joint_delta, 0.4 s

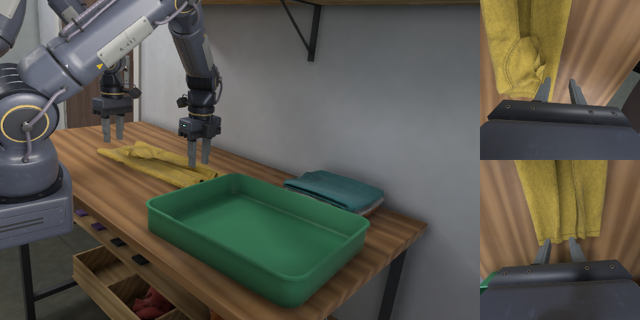R joints 1 46 17 94 -40 52 -57, 503 -121 70, 2 2 -100, 99 11 2, 36. L joints -6 29 5 119 -36 41 -34, 386 158 82, 0 0 -100, -96 -28 0, 36. Torso joints 507. Base. Camera -84 -913 392, 65 70 -30, 75 -66 8

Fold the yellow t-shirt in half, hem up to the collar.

R495474479544518441607500 L464550489407540541593505 B500500500
